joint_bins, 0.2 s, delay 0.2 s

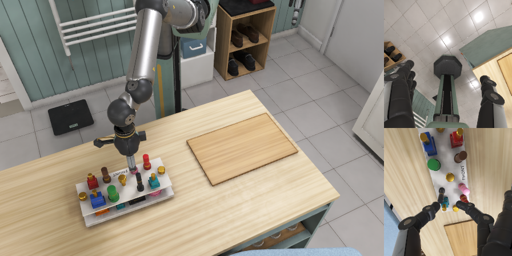R joints 14 130 -86 68 -37 59 -59, 29 -837 205, -2 3 -100, -49 87 3, 31, tips 0 -25 145, 23 103 129, 0 24 146, -23 102 129. L joints 143 10 -118 97 -67 50 -96, 484 29 315, 0 0 -100, 0 -100 0, 126, tips 0 76 145, 23 -74 147, 0 -74 147, -23 -74 147. Torso joints 725. Base. Camera 378 -1441 1122, -16 65 -75, 97 24 0

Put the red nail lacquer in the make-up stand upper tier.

131 147 127 145 125 129 125 93 128 122 128 128 128 128 128 133 128 128 128 128 128 128 128 128 128 128 128 255 128 128 128 128 128 128 128 128 128 128 128 128 128 128 128 128
